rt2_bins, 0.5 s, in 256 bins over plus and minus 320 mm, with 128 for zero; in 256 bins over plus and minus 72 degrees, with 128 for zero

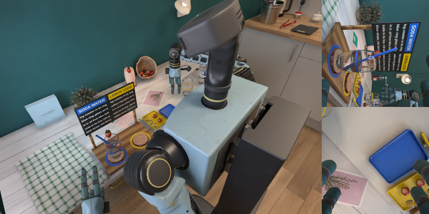R 472 -347 166, 0 0 -100, -73 68 0, 89, tips 19 -53 131, 19 52 131, -19 53 131, -19 -52 131. L 312 308 166, 86 -51 -7, 3 -8 100, 112, tips 19 66 131, 19 -66 131, -19 -66 131, -19 66 131. Base. Camera -126 384 823, 53 -54 -65, -73 -68 -4

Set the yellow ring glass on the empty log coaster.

0 134 80 131 128 127 117 52 128 128 128 128 128 128 128 128 128 128 128 128 128 128 128 128 128 128 0 128 128 128 128 128 128 128 128 128 128 128 128 128 128 128
